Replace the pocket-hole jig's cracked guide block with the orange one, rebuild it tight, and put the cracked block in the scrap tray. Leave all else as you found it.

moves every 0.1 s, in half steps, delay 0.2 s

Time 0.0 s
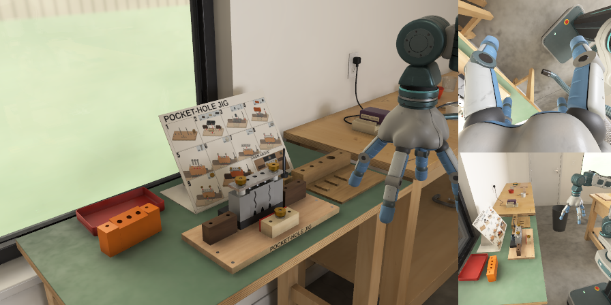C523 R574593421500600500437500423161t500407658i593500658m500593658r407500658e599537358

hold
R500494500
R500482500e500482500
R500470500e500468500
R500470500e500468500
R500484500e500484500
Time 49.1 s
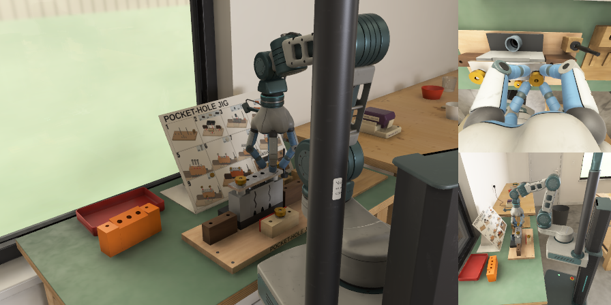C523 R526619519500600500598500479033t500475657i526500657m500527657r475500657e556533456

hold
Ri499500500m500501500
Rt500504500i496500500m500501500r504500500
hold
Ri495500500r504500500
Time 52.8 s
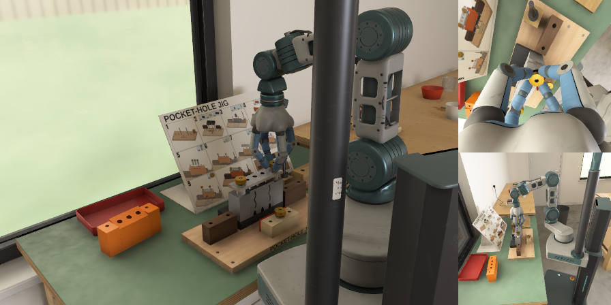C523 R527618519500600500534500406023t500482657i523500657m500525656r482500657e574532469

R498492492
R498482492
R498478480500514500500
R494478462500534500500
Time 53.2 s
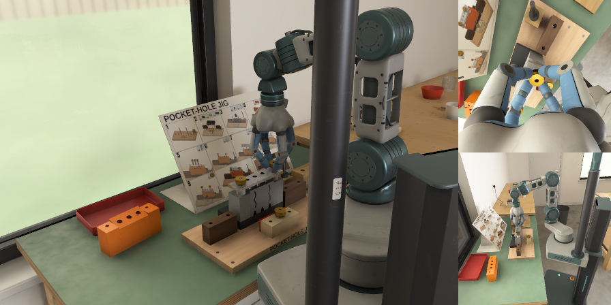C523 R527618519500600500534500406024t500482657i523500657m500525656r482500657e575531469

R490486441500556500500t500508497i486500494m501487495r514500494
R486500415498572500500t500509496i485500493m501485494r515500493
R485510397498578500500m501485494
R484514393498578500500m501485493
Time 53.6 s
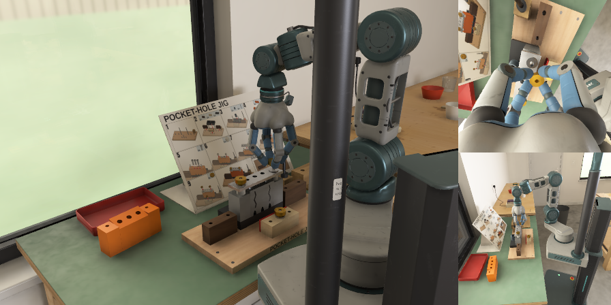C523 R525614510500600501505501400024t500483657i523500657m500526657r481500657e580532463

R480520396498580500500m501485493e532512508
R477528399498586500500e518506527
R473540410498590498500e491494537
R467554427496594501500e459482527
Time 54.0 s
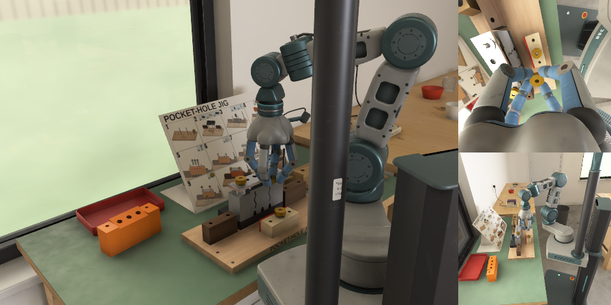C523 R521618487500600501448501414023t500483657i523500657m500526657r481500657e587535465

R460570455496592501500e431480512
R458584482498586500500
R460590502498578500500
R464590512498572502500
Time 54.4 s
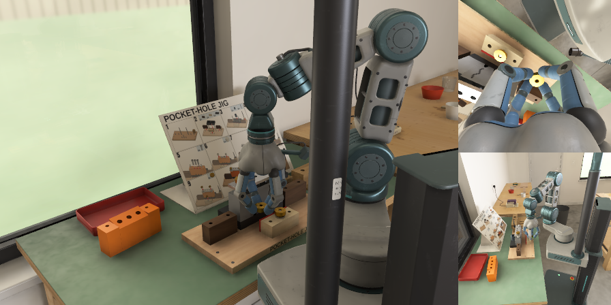C523 R514630474501600501406501465023t500483657i523500657m500525657r481500657e574532469

R480574510498552502500i485501493m501485493r516501492
R493548506498524502500i485501493m501485493r516501492
R498526502i485501493m501485493r515501492e485510499
R500514500i485501493m501485493r515501492
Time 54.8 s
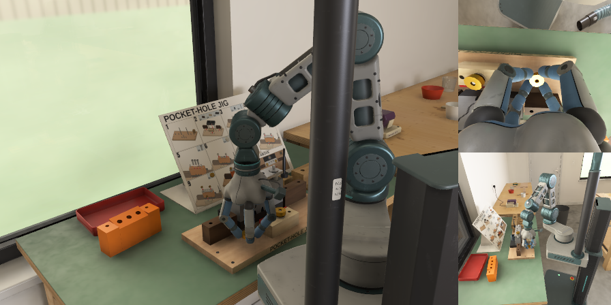C523 R508647476501600500400501509023t500483657i523500657m500525657r481500657e558533471

R500508500500500502500i485501493m501485493r515501492
R498504500t500507497i487502495m502487495r513502494
Rt500505498i490502496m502490496r511502496
Rt500506497i489502495m502489495r511502495
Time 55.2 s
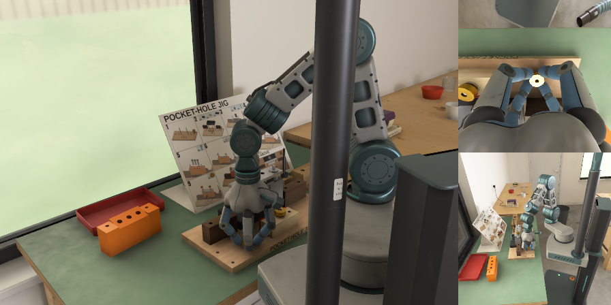C523 R507650476500600500400500510023t500483657i523500657m500525657r482500657e558534470

Rt500505497i490502495m502490495r510502495
Rt500503499i495501498m501495498r505501498
R500500500t500499500i501500500m500501500r499500500
R500498500t500498500i502500500m500502500r497500500
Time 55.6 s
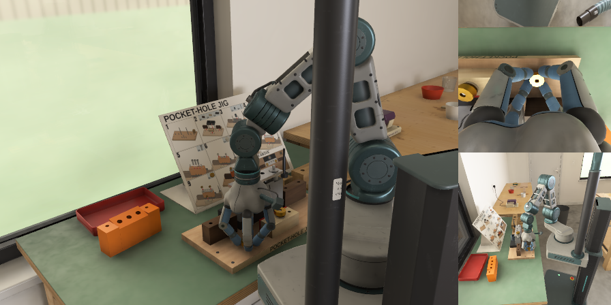C523 R507650476500600500400500509024t500483657i523500657m500526657r481500657e558534470

Rt500496500i504500500m500504500r495500500
R500486500t500488500i508500500m500508500r490500499
R500468500t500490500i507500500
R500454500500520500500t500493500i502500500m500502500r494500500
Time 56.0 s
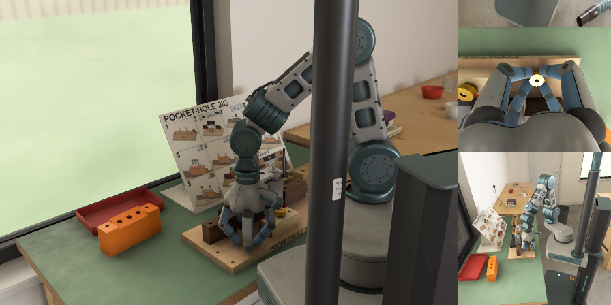C523 R508650476500600500400500510031t500480657i526500657m500529657r478500658e559534470

R500448500500552500500m500496500
R498442500500582500500
R500434500500600498500
R498428502500610498500
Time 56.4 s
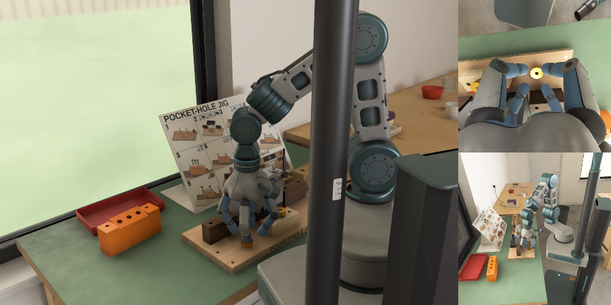C523 R507638476500600500410500543041t500471657i530500657m500531657r470500657e567532469

R498428502500614498500
R498434509500614500500
R497442517500612500500
R495454527500612498500
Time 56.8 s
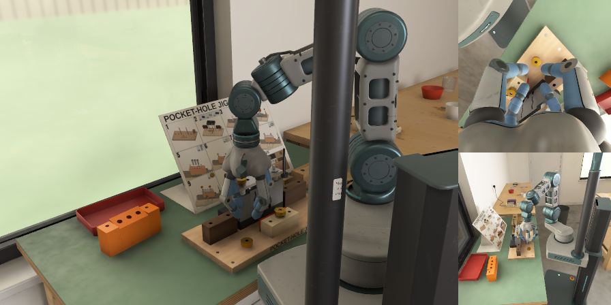C523 R507623477500600500470500595040t500471657i530500657m500529657r470500657e574532468

R493464534500614498500
R490474543500614500500
R490480549502614500500
R491488555502612500500
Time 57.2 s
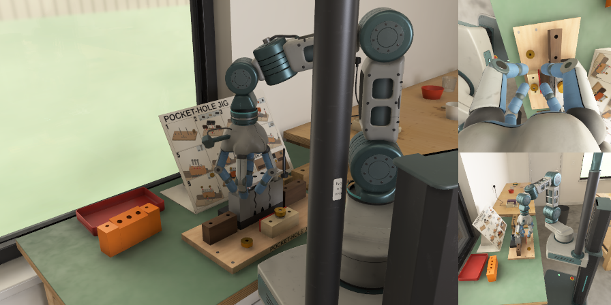C523 R506615483500600500542500591040t500471657i530500657m500529657r470500657e574532468

R488494560500610500500
R489498557500594500500
R493502544502570500500
R495502526502542500500
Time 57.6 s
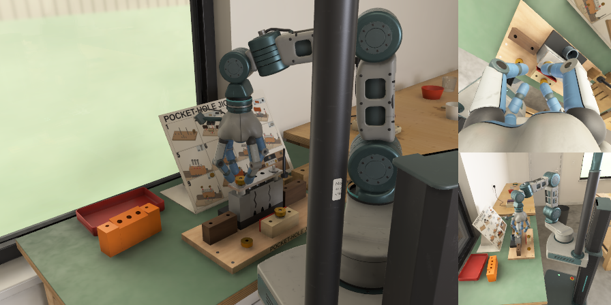C523 R504613495500600500595500532040t500471657i530500657m500529657r470500657e569532471

R498500511
R500500502500504500500
hold
R500500500
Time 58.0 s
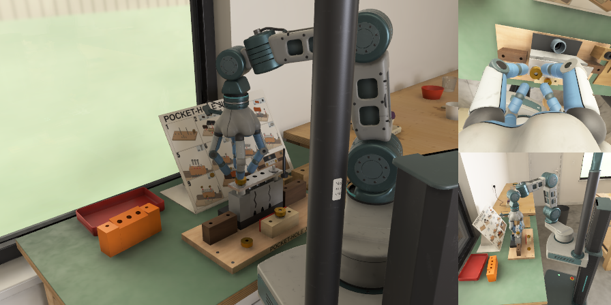C523 R503613500500600500600500506040t500471657i530500657m500529657r470500657e568532472

hold
hold
R500504500
R500520500
R500534500500498502500
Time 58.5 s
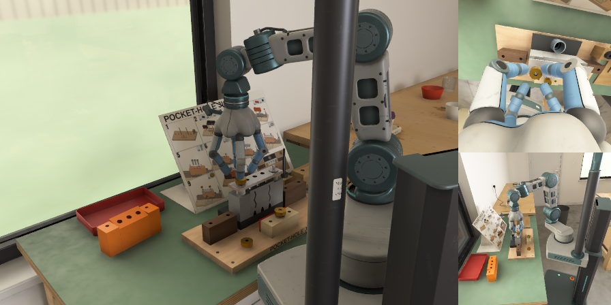C523 R503613499500600500600500506040t500471657i530500657m500529657r470500657e568532472

R500534500
R500522498
R500512498
hold
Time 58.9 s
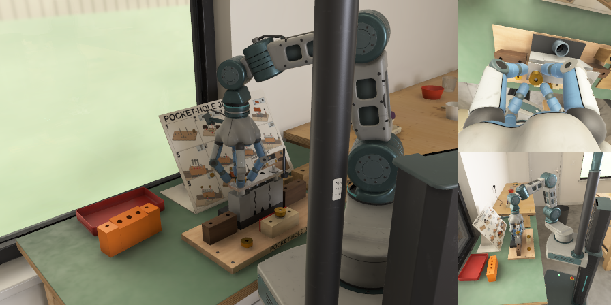C523 R503620499500600500600500507040t500471657i530500657m500529657r470500657e566532472

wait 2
Rt500504500i496500500m500496500r505500500
hold
R500500500500498500500t500504500i496500500r505500500
R500500500502492500500t500505500i496500500m500501500r505500500
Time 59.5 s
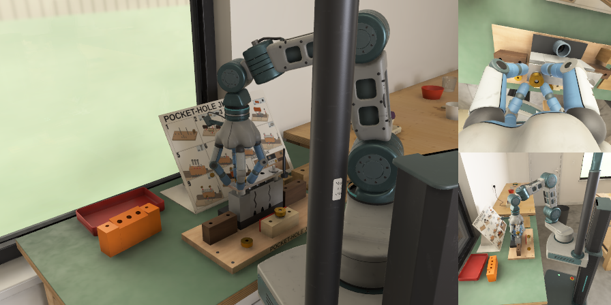C523 R503620499500600500600500507037t500472657i528500657m500528657r472500658e566532472

R498500500502472500500i496500500r505500500
R498498500500446500500t500505500i496500500r505500500
R500498500500418500500t500505500i496500500r501500500
R502500502500396500500t500505500i496500500
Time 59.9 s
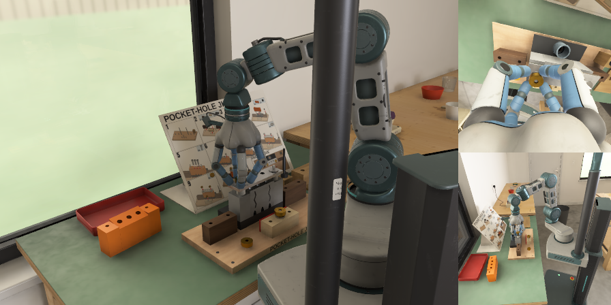C523 R503620499500600501598500521032t500478657i524500657m500528657r477500658e566532472

R500500502500384498500t500505500i498500500r500500499
R500500502500382498500t500501500m500499500r504500499
R500500502500384500500t500506497i491500496m500490497r515500494
R502500502500384500500t500511493i483500491m500481492r525500488
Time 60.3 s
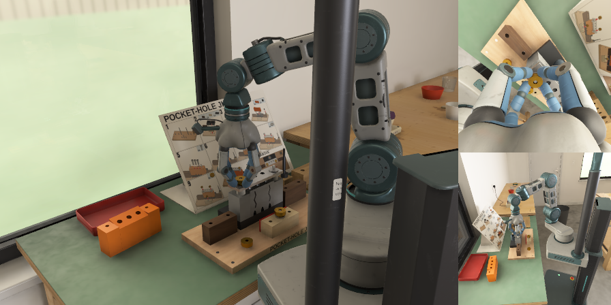C523 R503620499500600500555500583028t500482658i520500657m500529657r474500659e566532472

R501498504500382500500t500515491i478500487m500477489r529500484
R499498504500382500500m500480490
R497498505500384502500
R495496507500384502500i480500489r527500486
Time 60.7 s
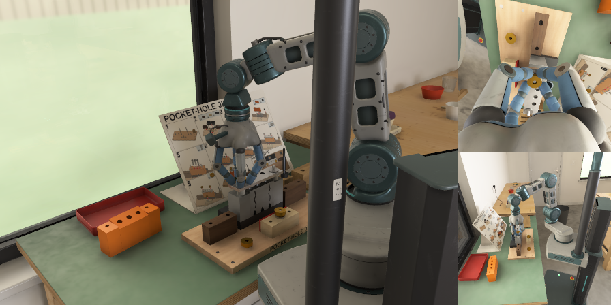C523 R504620499500600500472500596023t500483657i518500656m500524656r477500658e566532472

R493496507500382500500
R491496506502382500500
R491496506500382502500
R489496506500382502500
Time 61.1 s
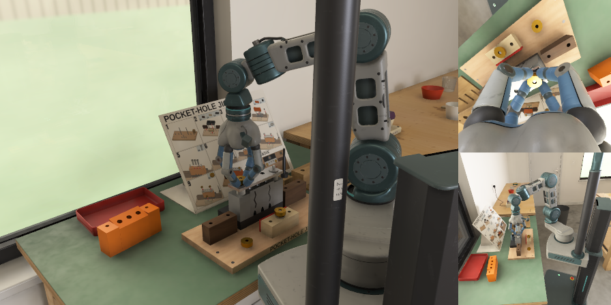C523 R505620499501600500409501541022t500482657i518500656m500524656r477500658e566532472

R489496504500382502500
R486496503500382502500
R486496501500382502500
R486496501500382502500i479499488m499482491r527499485
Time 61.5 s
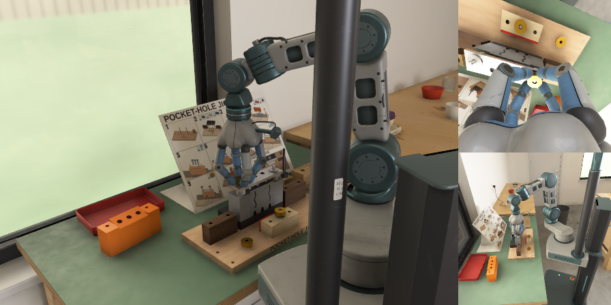C523 R505620499501600500409501458022t500482657i518500656m500524656r477500658e566532472

R485496499500382502500
R485496497500380502500
R487496495500380502500
R489496494498382502500i478499487r526499485
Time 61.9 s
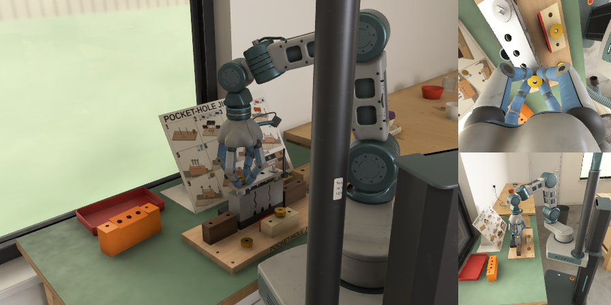C523 R505620500501600500473501404022t500483657i519500657m500524656r478500658e566532472

R489496494498392502500i478499487r526499485
R490496492500410502500i478498487r526499485
R492496491500446502500i478498487r526499485
R493496493500478500500i478498487r526499485
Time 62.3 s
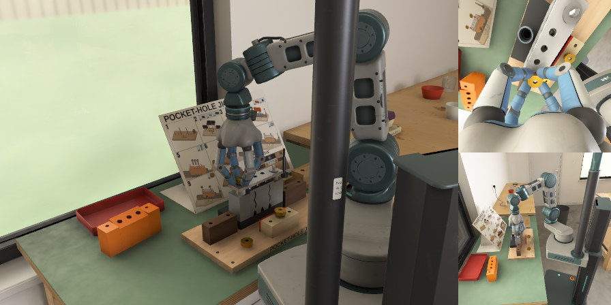C523 R504620500501600500551500414022t500483657i519500657m500524656r478500658e566532472

Ri478498487r526498485
Ri478498487r526498485
R500500498500500500500i478498487r526498485
Ri478498487r526498485
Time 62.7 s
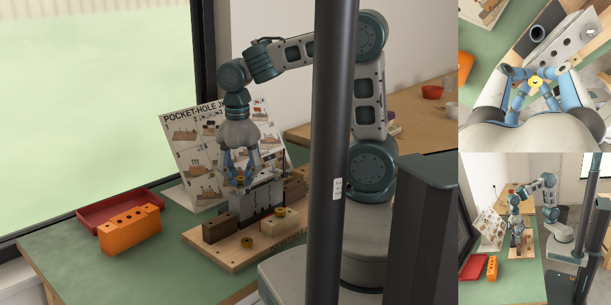C523 R504620500501600500565500424022t500483656i519500656m500524656r478500658e566532472

Ri478498488r526498485
Ri478498488r526498485
R500500500500500500500i479498488r526498485
Ri479498488m500482491r526498485
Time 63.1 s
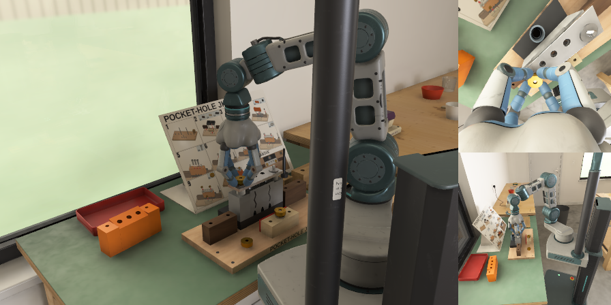C523 R504620501501600500565500424022t500483656i519500656m500524656r478500658e566532472

Ri479498488r526498485
Ri479498488r527498485
Rt500513493i480498489m500483492r525498486
R497498496500502500500t500506497i490499495m500492496r513499494
R494496493500504502500t500499500i501500500m500501500r499500500
R494496491500520502500t500498500i502500500m500502500r497500500
R494496493500544502500t500496500i504500500m500504500r495500500
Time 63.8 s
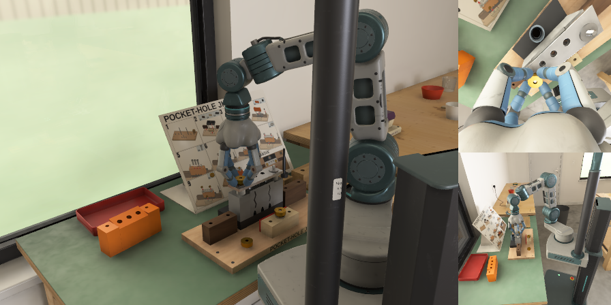C523 R504620500501600500564500423024t500482657i520500657m500525656r478500658e566532472

R497498495500572500500t500492500i504500499m500506500r495500500
R498500498500598500500t500491500i503500499m500504501
R500500500500612500500t500494501i503500500m500500501
R500500500500616500500t500498501m500497501
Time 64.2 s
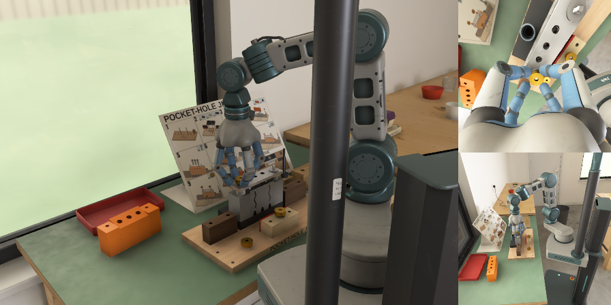C523 R503620500500600501519500402037t500474657i527500657m500530656r473500658e566532472

R500500500500618500500
R500500500500618500500i500500501
R500500500500618500500i499500500
R500500500500618500500i499500500
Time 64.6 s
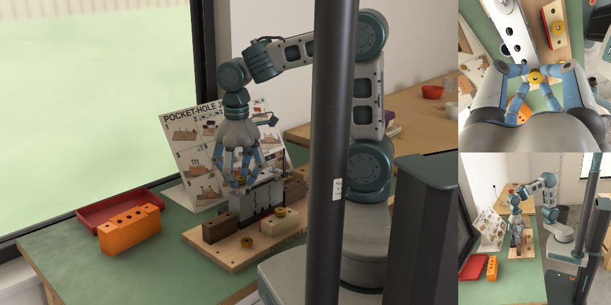C523 R503620500500600500438500422036t500472658i529500657m500527657r472500658e566532472

R500500500500616500500
R500500500500616500500
R500500500500618500500
R500500500500618500500
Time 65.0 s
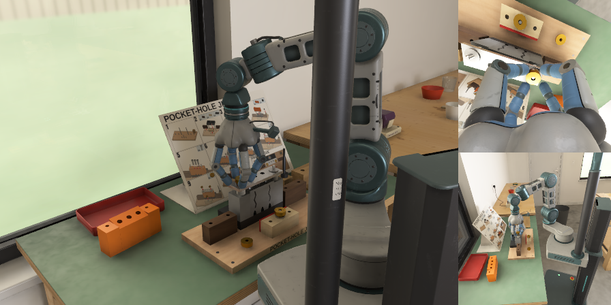C523 R503620500500600500400500497036t500472658i528500657m500527657r472500658e566532472

R500498500500616502500
R500498500500616502500
R502500500500618500500
R500500500500618500500e501502506
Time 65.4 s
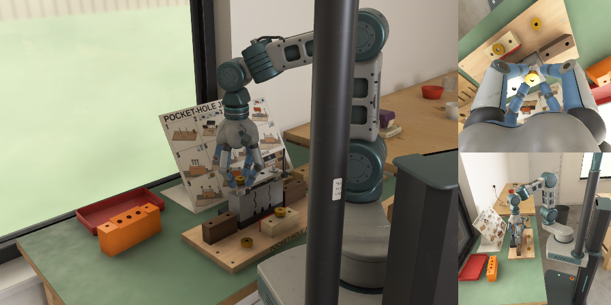C523 R503620499500600500433500574036t500472658i528500657m500527657r472500658e566532471

R500500502500618500500
R502500500500616500500
R498500498500616502500
R498500498500616502500
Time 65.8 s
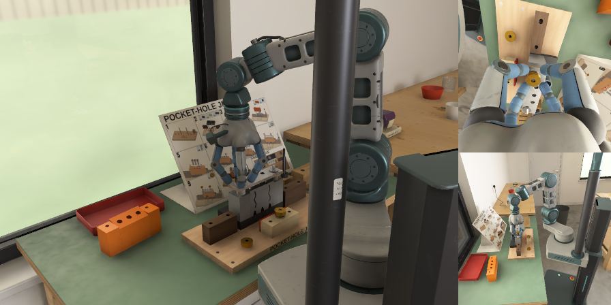C523 R503620500501600500524499597036t500472658i528500657m500527657r472500658e566532472

R502500500500618500500
R500500500500618500500
R500500500500610500500
R502500500500598500500
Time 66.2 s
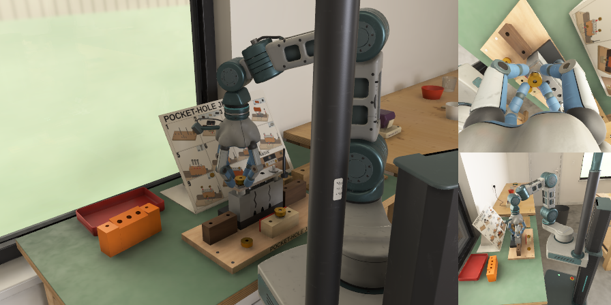C523 R503620499500600500584500554036t500472658i528500657m500527657r472500658e565532471

R500500500500568500500
R498500500500530500500
hold
hold
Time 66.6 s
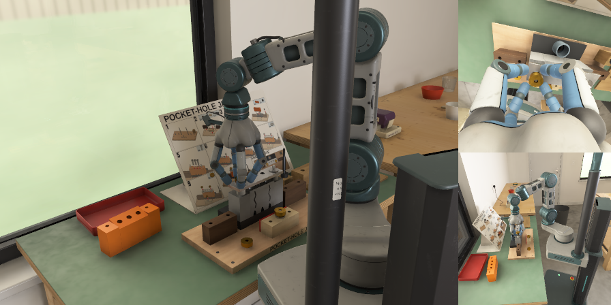C523 R503620500500600500600500507037t500472658i528500657m500528658r472500658e565532471

Rt500506500i495500500r506500500
hold
R500500500500498500500t500506500i495500500r506500500
R500500500500492500500t500506500i495500500r506500500
R500500500500472500500t500506500i495500500r506500500
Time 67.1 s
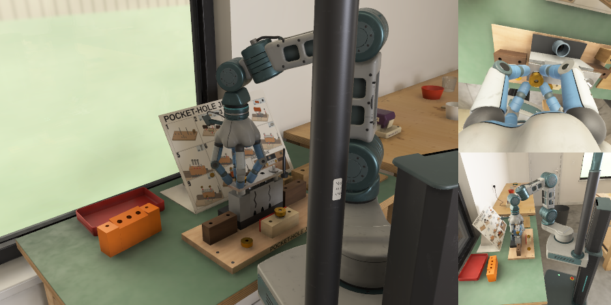C523 R503620499500600500600500507032t500477658i524500658m500528658r476500658e565532471

R500500500500448500500t500506500i500500499r501500500
R502500502500418500500t500502499i497500499m500498499r504500498
R502500502500394500500t500505497i492500496m500491497r510500495
R502500502500384500500t500508495i486500494m500485494r517500492
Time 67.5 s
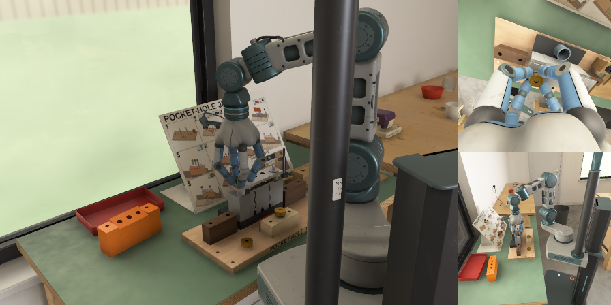C523 R503620499500600500594500534027t500482659i522500658m500528658r478500659e565532471

R501500504500384500500t500510495i485500493m500483493r519500491
R499498504500384500500
R499498506500382500500
R497498507500382502500
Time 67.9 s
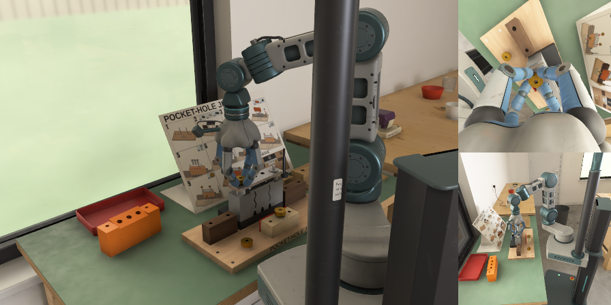C523 R504620499501600500537500593025t500483657i519500657m500526657r478500658e565532471

R495498507500382502500
R493498507500382502500
R491498508500382502500
R489498508500382502500i487500494m499485494
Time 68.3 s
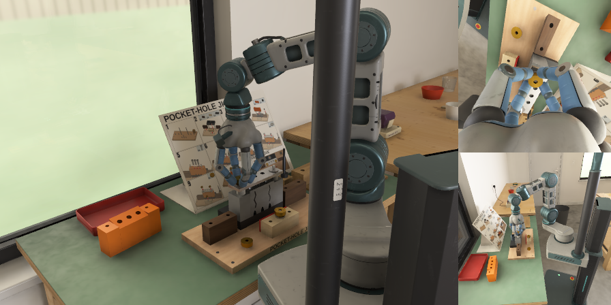C523 R505620499501600500453500588025t500483657i519500657m500526657r478500658e566532471

R489498506500382502500t500510495m499486494
R487498505500382502500m499486494
R486498503500382502500m498486494
R484498501500382502500m498486494
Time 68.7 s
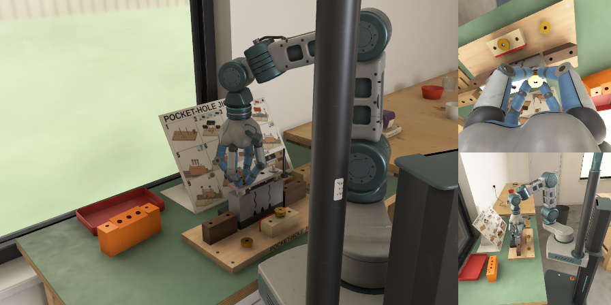C523 R505620499501600500402501521025t500482658i520500657m500526657r479500658e566532471

R484498499500380502500m498486494
R485500497500380502500m498486494
R485500497500380502500i486500493m498486494
R487498495500380502500m498486494
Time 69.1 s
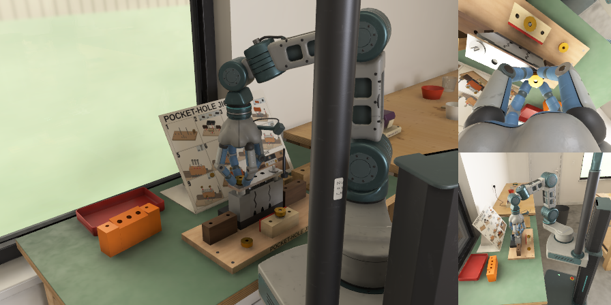C523 R505620500501600500420501440025t500482658i520500657m500526657r479500658e566532472

R486498493500380502500m498486494
R488500492500380502500i485500493m498486494
R490500492500382500500m498486494
R492498491500392500500m498486494
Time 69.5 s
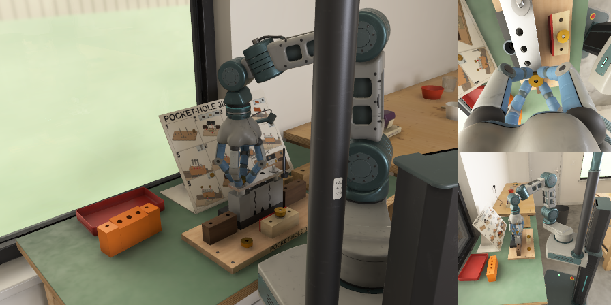C523 R504620501500600501494501400025t500482657i521500657m500526657r480500658e566532472

R494498491498408500500m498485493
R496500493498444500500m498485493
R498500492m498485493
Rm498485493
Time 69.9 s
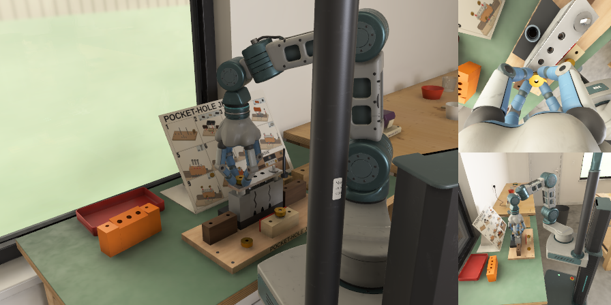C523 R504620500500600500561500421025t500483657i521500657m500526657r480500658e566532472

Rm498485493
R500500498500500500500i484500492m498485493
Rm498485493
Rm498485493
